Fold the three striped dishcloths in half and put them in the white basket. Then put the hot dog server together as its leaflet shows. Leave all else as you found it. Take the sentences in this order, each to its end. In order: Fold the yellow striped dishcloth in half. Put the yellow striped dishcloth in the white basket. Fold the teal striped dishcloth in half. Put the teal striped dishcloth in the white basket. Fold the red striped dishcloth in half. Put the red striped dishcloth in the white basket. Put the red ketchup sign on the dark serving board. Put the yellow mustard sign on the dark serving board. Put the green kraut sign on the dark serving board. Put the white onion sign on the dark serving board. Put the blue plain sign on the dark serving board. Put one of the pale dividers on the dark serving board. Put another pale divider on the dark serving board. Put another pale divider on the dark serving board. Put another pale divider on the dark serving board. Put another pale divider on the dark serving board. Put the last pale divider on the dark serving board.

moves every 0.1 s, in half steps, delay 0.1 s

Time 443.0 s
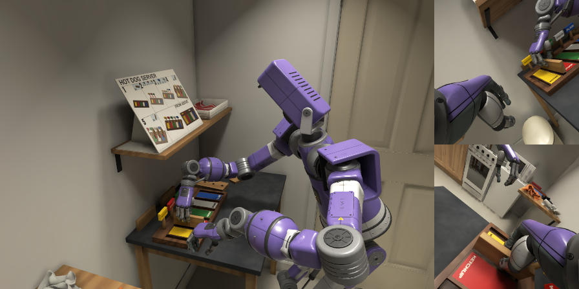C519 R463677508500600498475498403011t515531624i521557626m504557625r487556622e530645564 L482660441477597511588526460025t515473624i521433625m504433626r487433622e562604369

R498506501
R500508500
R500508500
R500508500
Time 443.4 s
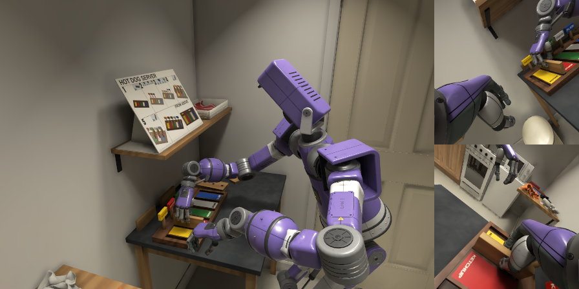C519 R463678508500600498473498404011t515531624i522557626m504558625r487556622e531645564 L482660441477597511588526460025t515473624i521433625m504433626r487433622e562604369

R500506500
R500506500
R500506500
R500508500
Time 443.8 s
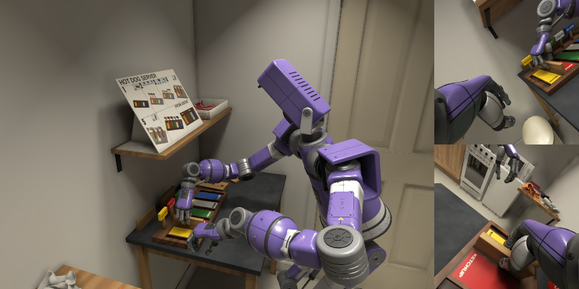C519 R463680508500600498473498404011t515531624i522557626m504558625r487556621e531646564 L482660441477597511588526460025t515473624i521433625m504433626r487433622e562604369

R500508500
R500508500
R500506500
R502506499
